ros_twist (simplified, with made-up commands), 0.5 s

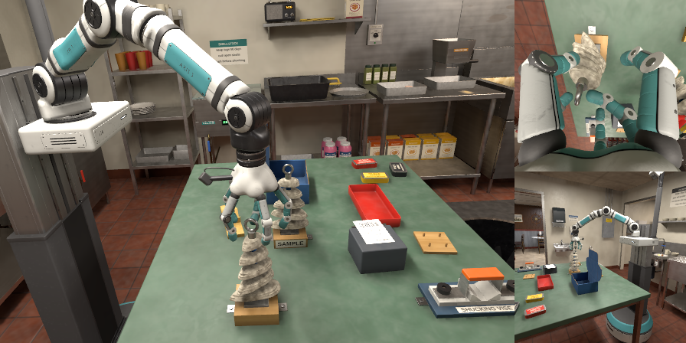R 622 -375 218, 0 0 -100, 78 62 0, 71, tips 0 -59 147, 56 -18 147, -8 -10 124, -35 48 147, -56 -18 147. Base. Camera 654 -1022 633, -3 91 -41, 100 1 -5

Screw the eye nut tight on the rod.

twist: {linear: {x: -0.004, y: -0.014, z: -0.002}, angular: {x: 0.00, y: 0.00, z: 0.03}}
gripper: {position: 0.073}
thumb: {thumb_x: 0.000, thumb_y: 0.000, thumb_z: 0.000}
index: {index_x: 0.000, index_y: 0.000, index_z: 0.000}
middle: {middle_x: 0.000, middle_y: 0.000, middle_z: 0.000}
ring: {ring_x: 0.000, ring_y: 0.000, ring_z: 0.000}
little: {little_x: 0.000, little_y: 0.000, little_z: 0.000}
cmd_vel: {linear: {x: 0.000, y: 0.000}, angular: {z: 0.000}}
